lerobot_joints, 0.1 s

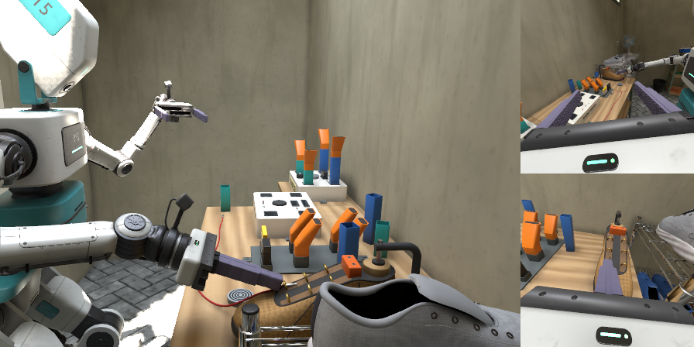R joints -9 79 -1 111 -164 31 67, 586 -490 96, 93 -13 -34, -13 -99 0, 0. L joints 33 50 18 101 -58 89 -31, 439 274 323, 32 -94 -15, -94 -33 7, 128. Torso joints 215. Base. Camera 445 -1091 431, 18 96 -22, 98 -18 1
{"right_j1.pos": -9.3, "right_j2.pos": 79.2, "right_j3.pos": -0.9, "right_j4.pos": 111.1, "right_j5.pos": -164.0, "right_j6.pos": 31.3, "right_j7.pos": 66.8, "right_grip.pos": 0, "left_j1.pos": 33.2, "left_j2.pos": 50.2, "left_j3.pos": 18.3, "left_j4.pos": 100.9, "left_j5.pos": -57.9, "left_j6.pos": 89.2, "left_j7.pos": -31.0, "left_grip.pos": 100, "t1.pos": 215.0, "forward.pos": 0.0, "left.pos": 0.0, "turn_left.pos": 0.0}

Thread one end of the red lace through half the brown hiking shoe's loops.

{"right_j1.pos": -8.8, "right_j2.pos": 76.4, "right_j3.pos": 0.3, "right_j4.pos": 110.9, "right_j5.pos": -163.1, "right_j6.pos": 32.0, "right_j7.pos": 63.0, "right_grip.pos": 0, "left_j1.pos": 33.4, "left_j2.pos": 50.3, "left_j3.pos": 18.2, "left_j4.pos": 100.8, "left_j5.pos": -57.8, "left_j6.pos": 89.2, "left_j7.pos": -30.8, "left_grip.pos": 100, "t1.pos": 213.7, "forward.pos": -0.3, "left.pos": 0.0, "turn_left.pos": 0.0}
